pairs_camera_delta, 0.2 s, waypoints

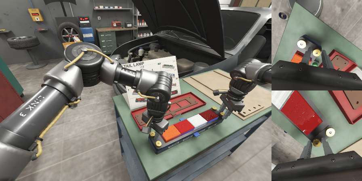R 498 134 652, 0 81 59, 9 -59 80, 34. L 82 209 549, 0 81 59, -70 -42 58, 34. Base. Camera 556, 0 -81 -59

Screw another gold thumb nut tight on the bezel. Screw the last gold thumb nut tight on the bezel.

R: position x=+0 y=+0 z=+0 rotation rx=+0.0 ry=+0.1 rz=+0.1 grip=-34 | L: position x=+0 y=+1 z=+0 rotation rx=+0.0 ry=+0.2 rz=-0.3 grip=-34 | base forward=+0 left=+0 turn_left=+0.0
